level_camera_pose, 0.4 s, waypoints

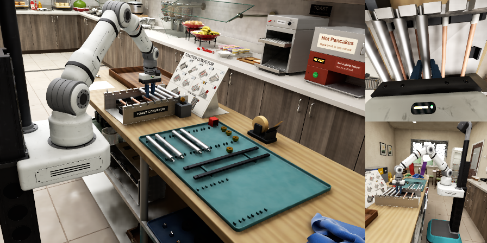R -144 542 1602, 0 100 0, -81 0 -59, 22. Base. Camera 635, 2 39 92, 100 -6 0
R464636650500600500419500441022 B500500500

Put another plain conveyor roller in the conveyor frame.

R464636650500600501419500441033
